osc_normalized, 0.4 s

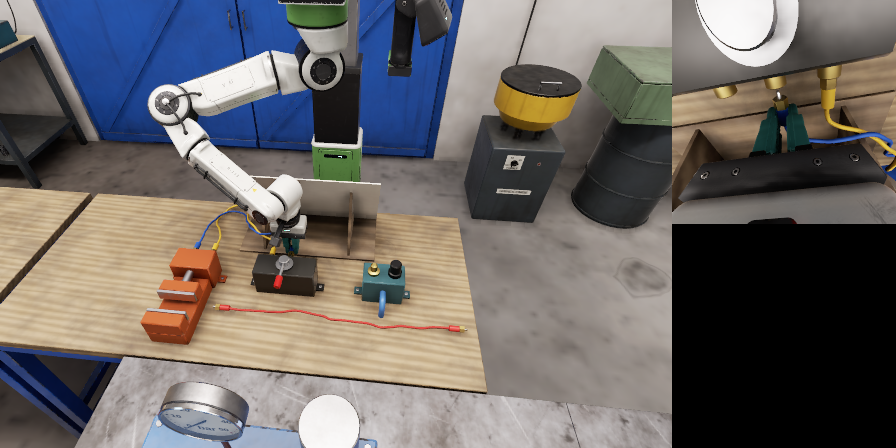R 528 -68 54, -9 0 -100, 1 -100 0, 14. Base. Camera 1309 154 900, -73 -9 -68, -11 99 -1

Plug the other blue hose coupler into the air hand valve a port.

[0.061, -0.001, -0.001, 0.000, 0.000, 0.000, 1.00, 0.000, 0.000, 0.000]
